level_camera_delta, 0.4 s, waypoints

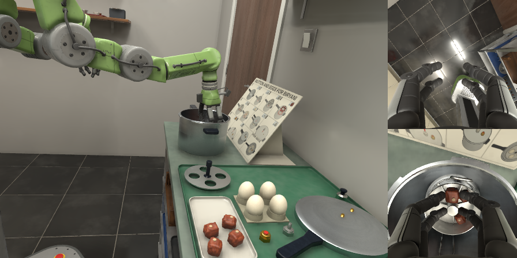R 97 315 970, 13 99 7, 41 0 -91, 25, tips 18 -20 147, 18 21 147, -18 19 146, -18 -18 146. L -518 216 1345, 8 98 19, 91 0 -41, 40, tips 18 28 147, 18 -28 146, -18 -28 146, -18 28 146. Base. Camera 409, 3 33 94, 99 -10 0

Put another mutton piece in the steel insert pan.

R499526500499500500485t500503500i500498499m500500500r500500500 L500500500500500500501t500500500i500500500m500500500r500500500 B500500500
